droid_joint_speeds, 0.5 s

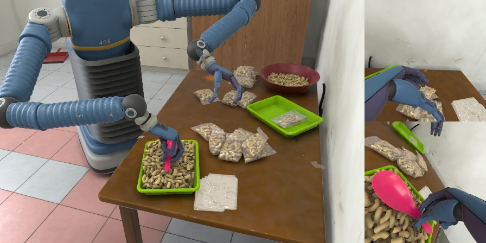R joints 93 29 -72 92 67 -60 -5, 866 13 496, 9 -4 -100, 45 89 0, 19, tips 14 24 145, 24 58 142, 6 57 142, -9 36 58. L joints 124 61 -108 126 -148 79 -23, 801 285 630, 62 -35 -71, -44 -90 5, 80, tips 14 6 142, 23 -89 142, 6 -89 142, -11 -89 137. Torso joints 43. Camera 1728 -307 1225, -77 35 -53, 43 90 -5

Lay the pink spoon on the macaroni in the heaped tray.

[-0.03, 0.00, -0.03, -0.05, -0.01, 0.06, -0.03, 0.97, 0.000, 0.000, 0.000, 0.000, 0.000, 0.000, 0.000, 0.000, 0.000, 0.000, 0.000, 0.000, -0.01, 0.00, 0.00, 0.00, 0.00, 0.00, 0.00, 0.31, 0.000, 0.000, 0.000, 0.000, 0.000, 0.000, 0.000, 0.000, 0.000, 0.000, 0.000, 0.000, 0.002]
